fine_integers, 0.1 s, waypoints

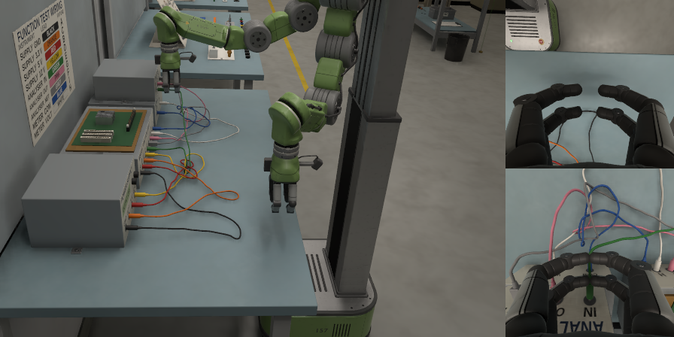R 574 -139 119, -4 0 -100, -2 100 0, 0, tips 19 -6 131, 18 7 132, -18 8 130, -18 -8 131. L 251 545 86, 0 -1 -100, 0 100 -1, 20, tips 18 18 131, 18 -18 130, -18 -19 130, -18 18 131. Base. Camera 411 1590 781, -7 -87 -49, -100 5 5
57390,-13945,11853,366,-31029,38,0,1859,-626,13145,1842,678,13164,-1842,772,13019,-1842,-789,13054,25134,54487,8576,-77,31390,-106,2019,1817,1812,13050,1842,-1807,13042,-1842,-1852,13044,-1842,1798,13052,0,0,0

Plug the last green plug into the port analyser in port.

57407,-13988,12011,366,-31158,77,0,1859,1505,11303,1842,-2526,10169,-1842,-2222,10426,-1842,2207,10361,25140,54487,8577,-184,31368,-102,2114,1819,1806,13050,1842,-1783,13029,-1842,-1863,13037,-1842,1832,13019,28,32,1
